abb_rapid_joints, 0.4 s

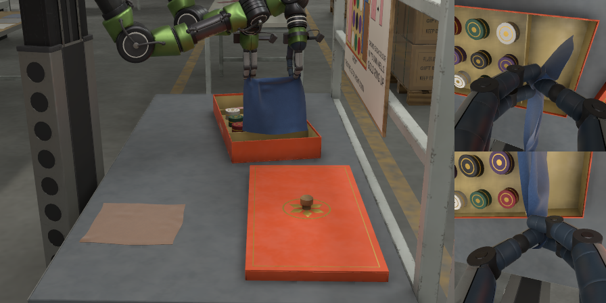R joints -30 20 89 51 -98 107, 468 133 1058, -8 17 -98, 42 -89 -19, 0, tips 0 6 140, 12 5 144, -12 15 144. L joints 1 21 90 26 -97 121, 600 204 1049, -8 17 -98, 42 -89 -19, 0, tips 0 13 142, 12 3 145, -12 -1 142. Torso joints 789. Base. Camera 1005 -1657 1480, -30 89 -34, 95 32 -2
T_ROB_R: MoveAbsJ [-30.2,20.1,88.6,51.4,-98.0,107.2], vmax, fine, tool0;
T_ROB_R: g_MoveTo 0.0;
T_ROB_R: Set_thumb [0.0,5.6,139.9];
T_ROB_R: Set_index [11.5,5.2,144.4];
T_ROB_R: Set_middle [-11.5,14.7,143.8];
T_ROB_L: MoveAbsJ [0.7,21.4,89.6,26.3,-97.2,121.1], vmax, fine, tool0;
T_ROB_L: g_MoveTo 0.0;
T_ROB_L: Set_thumb [0.0,12.7,142.2];
T_ROB_L: Set_index [11.5,2.6,145.0];
T_ROB_L: Set_middle [-11.5,-0.7,141.6];
Set_torso [788.9];
Set_base [0.0,0.0,0.0];

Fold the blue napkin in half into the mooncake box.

T_ROB_R: MoveAbsJ [-24.3,19.2,86.4,60.3,-98.9,102.9], vmax, fine, tool0;
T_ROB_R: Set_thumb [0.0,18.6,131.3];
T_ROB_R: Set_index [11.5,-9.0,137.2];
T_ROB_R: Set_middle [-11.5,5.3,140.2];
T_ROB_L: MoveAbsJ [-4.1,24.5,83.6,18.4,-96.9,123.3], vmax, fine, tool0;
T_ROB_L: Set_thumb [0.0,-3.8,134.0];
T_ROB_L: Set_index [11.5,19.0,136.1];
T_ROB_L: Set_middle [-11.5,4.6,139.0];
Set_base [0.0,-0.1,0.0];
